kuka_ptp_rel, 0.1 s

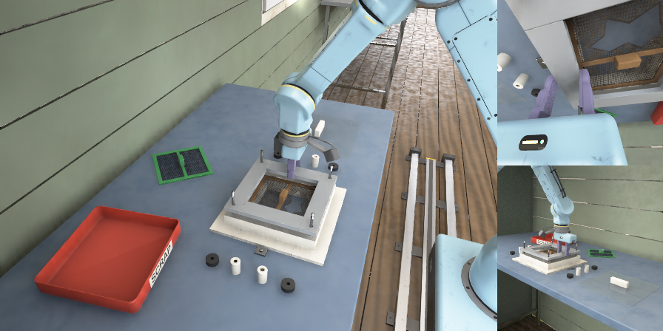R joints 27 36 13 112 -24 39 -15, 511 -139 64, -1 0 -100, 0 100 0, 35. Torso joints 488. Base. Camera 337 546 585, 31 -75 -58, -92 -38 0

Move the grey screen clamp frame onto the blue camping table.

PTP_REL {A1 0.36, A2 -1.63, A3 0.48, A4 -0.50, A5 0.04, A6 2.48, A7 -1.30}
GRIP(0.0)
